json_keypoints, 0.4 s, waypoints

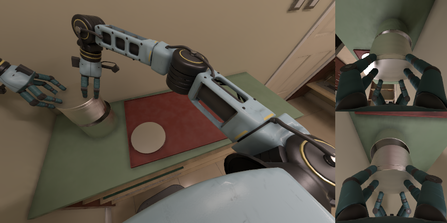R 594 86 247, 5 42 -91, -99 12 0, 59, tips 19 -37 132, 19 38 131, -19 37 131, -19 -37 131. L 608 209 246, -6 -44 -90, 99 -12 0, 59, tips 19 38 131, 19 -38 131, -19 -38 131, -19 37 132. Base. Camera 125 -25 565, 56 -28 -78, -45 -89 1
{"right": {"points": [587.2, 36.4, 355.7, 633.1, 81.5, 246.9, 554.5, 91.1, 246.6], "thumb": [18.7, -37.1, 131.7], "index": [18.6, 38.3, 131.2], "middle": [-18.6, 37.1, 130.6], "ring": [-18.6, -36.8, 131.0]}, "left": {"points": [614.8, 262.4, 353.8, 647.3, 204.7, 246.2, 568.5, 214.2, 246.5], "thumb": [18.8, 37.6, 131.0], "index": [18.6, -38.0, 131.0], "middle": [-18.6, -37.6, 130.8], "ring": [-18.6, 37.2, 131.5]}, "base": [0.0, 0.0, 0.000]}

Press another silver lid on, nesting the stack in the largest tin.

{"right": {"points": [586.3, 38.2, 357.6, 625.0, 87.3, 250.4, 561.7, 95.3, 250.2], "thumb": [16.7, -35.1, 130.7], "index": [18.6, 23.1, 129.9], "middle": [-18.6, 37.2, 130.5], "ring": [-18.6, -37.2, 131.0]}, "left": {"points": [613.3, 248.1, 357.0, 637.2, 188.6, 250.6, 574.0, 198.0, 250.4], "thumb": [15.7, 26.5, 129.9], "index": [18.6, -31.7, 131.2], "middle": [-18.6, -37.8, 131.4], "ring": [-18.6, 37.4, 130.7]}, "base": [-0.5, -1.2, -0.004]}
